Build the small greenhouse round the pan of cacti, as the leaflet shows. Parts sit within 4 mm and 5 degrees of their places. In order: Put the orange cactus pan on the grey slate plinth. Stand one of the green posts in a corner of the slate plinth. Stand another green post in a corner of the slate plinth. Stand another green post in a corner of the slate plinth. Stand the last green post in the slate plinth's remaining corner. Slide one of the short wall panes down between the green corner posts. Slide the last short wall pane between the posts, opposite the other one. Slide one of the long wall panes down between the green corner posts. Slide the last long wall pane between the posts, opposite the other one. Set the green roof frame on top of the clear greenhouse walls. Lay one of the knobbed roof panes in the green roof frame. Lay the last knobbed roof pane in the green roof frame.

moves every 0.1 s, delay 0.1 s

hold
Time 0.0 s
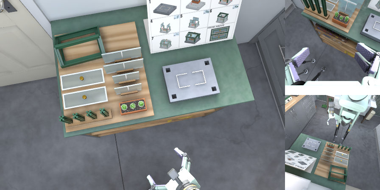C577 R519705235461579547578500563120e565726153

Re501502505
Re503508513
hold
hold
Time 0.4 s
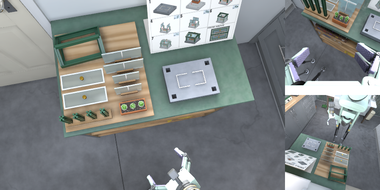C577 R519705235461579547578500563120e566727156

hold
hold
B500497500
B499490500
B497483500
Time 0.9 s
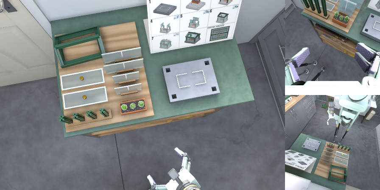C577 R519705236462579547578500563120e566728156

B496476500
B495471499
B495466499
B495463499
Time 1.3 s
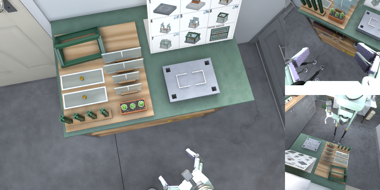C577 R531705234462579547578500563120e576728156

B494461500
B494461500
B494463500
B495466499
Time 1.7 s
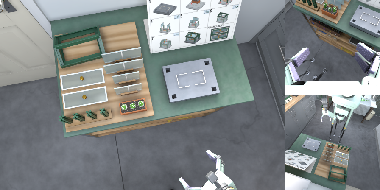C577 R549705233462579547578501563120e593728154

B496470499
B496475500
B497481500
B498489500
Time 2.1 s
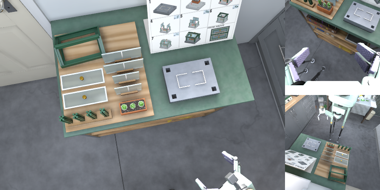C577 R561705232461579547578501563120e607728153

B499496500
hold
hold
hold
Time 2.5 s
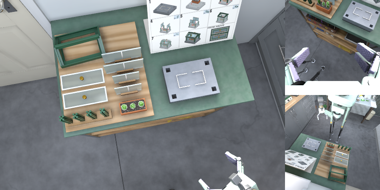C577 R563705232462579547578501563120e610728153

hold
hold
R498500502500498500500
R493499507499494501500e504496508
R486498514499489502500e506489515
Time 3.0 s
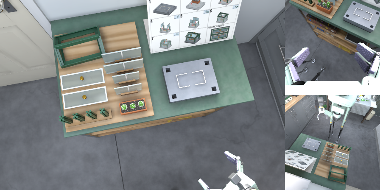C577 R562705232460579546577501564120e610728153

R479497521499484502500e508482524
R472497527498480503500e510479533
R465498532498477505500e509476540
R458499535498475506500e507472548
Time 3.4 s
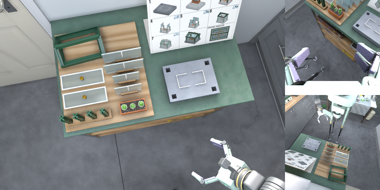C577 R552704243447579531557506582120e614720164

R452500538498474507500e503468552
R448502539498475507500e498466556
R444505541499477507500e492465559
R442507541500479507500e486463558
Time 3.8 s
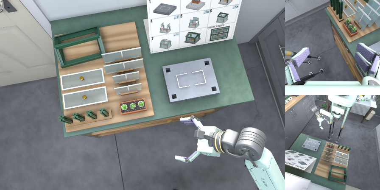C577 R531704259432573504521513597120e615706187

R443510539501482506500e480463555
R447512537503486505500e476466549
R449514536505489504500e472466544
R454515533505492503500e471470538
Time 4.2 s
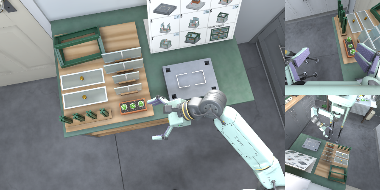C577 R507709277428568487493512599120e607690212

R461514528506494502500e473475530
R467512525507495501500e474477524
R476509520506497500500e479482517
R483506516505499500500e484486511
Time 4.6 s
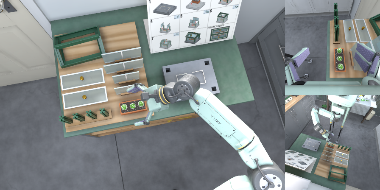C577 R491715289428568485483504598120e594678228

R490504510504500500500e490491506
R495502504502500500500e496496502
hold
hold
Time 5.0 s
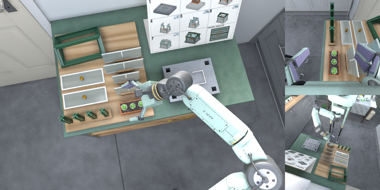C577 R487716292428568486482500598120e589674231

R500501500500500500460
R501505501500500500460
R502512502500500500460e505513503
R504524502500500500462e510528507
R505534503e512538509
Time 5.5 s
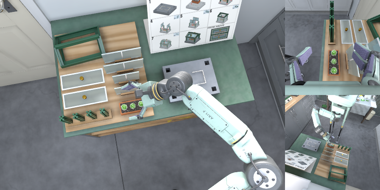C577 R487719293428568487482500598106e590677232

R505540505
R506543505
R505541503
R503535502
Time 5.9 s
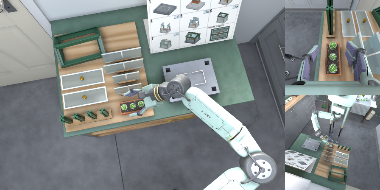C577 R489736295428568486482500598076e594691235

R501524501
R500516500
R500507500
R500502500
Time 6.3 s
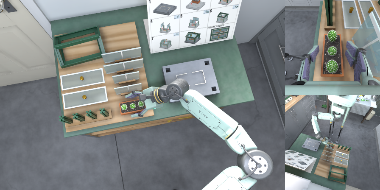C577 R490748295428568486482500598076e595697237

hold
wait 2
R501500500500500500471
hold
R500500500
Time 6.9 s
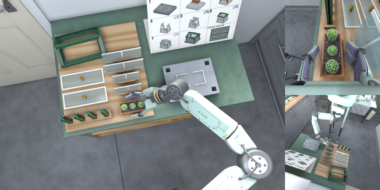C577 R490748295428568487482500598074e595698237

hold
hold
hold
hold
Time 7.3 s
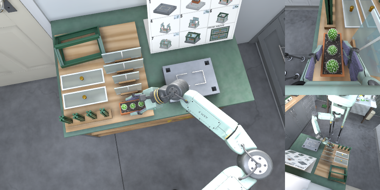C577 R490748295428568487482500598055e595698237

hold
R500496500
R500491500
R504482502
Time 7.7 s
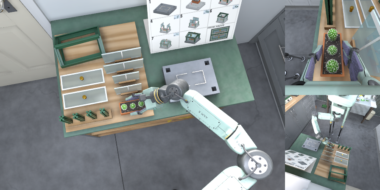C577 R490747295428568486482500598055e595697237

R510473505500500500490
R521473510e502489493
R533482516e504496493
R542492520e506505494
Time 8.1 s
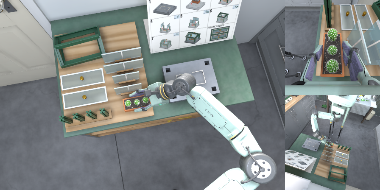C577 R497737298429569487482500598055e595693235

R547497523e506508495
R547500523e503508499
R548501524e501508501
R548501524e498506504
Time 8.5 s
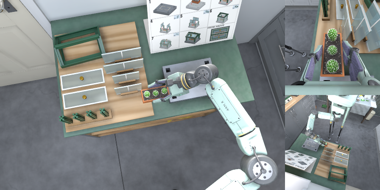C577 R518736308428568486482500598054e597696233

R549501524e496506506
R549501524e493506510
R548501524e489506515
R546500523e486506517
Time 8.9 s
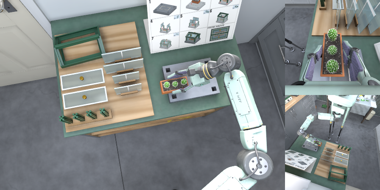C577 R539736318428568486482500598054e595699236

R541501521e483506519
R532501516e483503518
R522501511
R511500506
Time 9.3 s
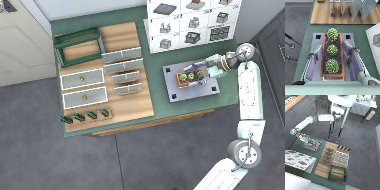C577 R556736326428568486482500598054e589702244

hold
hold
hold
hold
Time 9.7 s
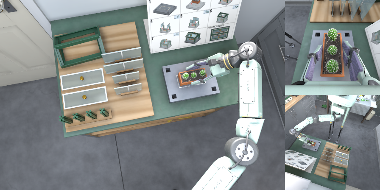C577 R558737327428568486482500598054e586702246

R500502500
R501506500
R501509500
R500510500
R500509499
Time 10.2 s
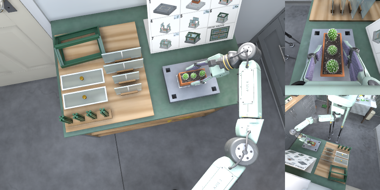C577 R558739327428568486482500598054e587703246

R500506499
R501503500
hold
hold
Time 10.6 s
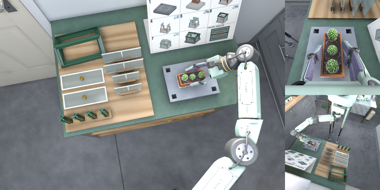C577 R558742327428568486482500598055e587705246

R500501500500500500514
hold
hold
hold
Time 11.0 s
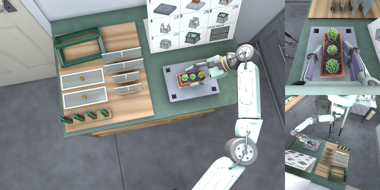C577 R558742327428568486482500598059e587705246

hold
hold
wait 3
Re501510500
Re501517501
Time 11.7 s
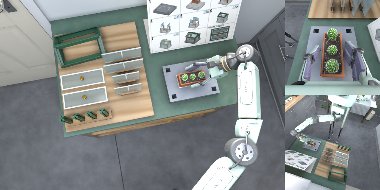C577 R558742327428568486482500598069e587705246

Re500517501
Re498519503
Re498517503
hold
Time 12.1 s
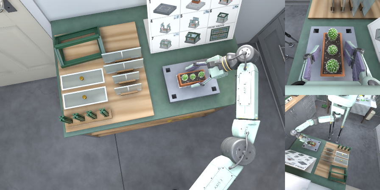C577 R558742327428568487482500598069e587712247

R499499500
R500495500
R500488500
R499476499e496498503
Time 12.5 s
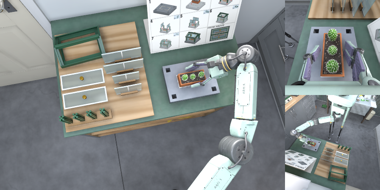C577 R558741327428568487482500598069e587714247

R496467499500502500500e498493502
R489466496500505500500e509489491
R481468491500509500500e520494481
R472477488500513501500
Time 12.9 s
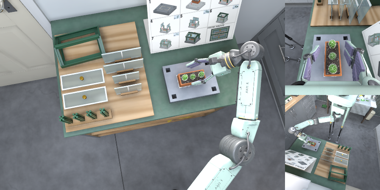C577 R556729326428569489485500599069e588711246

R466487485500516501500
R463492483500517502500
R462492483500517502500
R461493484500518502500
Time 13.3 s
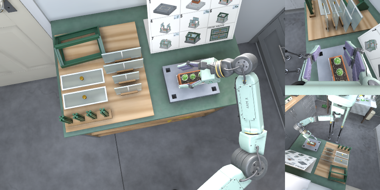C577 R541721320427568506508500600069e599714234

R462493484500518501500
R463493484500517501500
R462492483500517501500
R462493484500517501500
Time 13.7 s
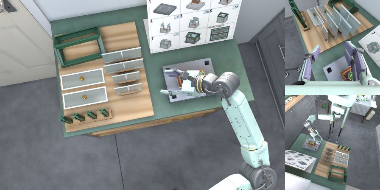C577 R524718313431568525534500594069e605713224

R462493484500518501500
R462493483500518501500
R462492483500517501500
R463492483501517501500e491462501
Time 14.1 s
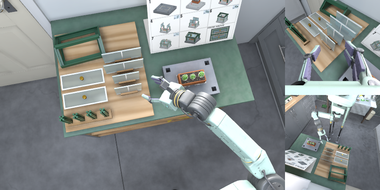C577 R507715306440567543558500581069e606700219

R462492483501518501500
R463493483500517501500e479462513
R463493483500517501500e475479527
R463492484500518501500e469492541
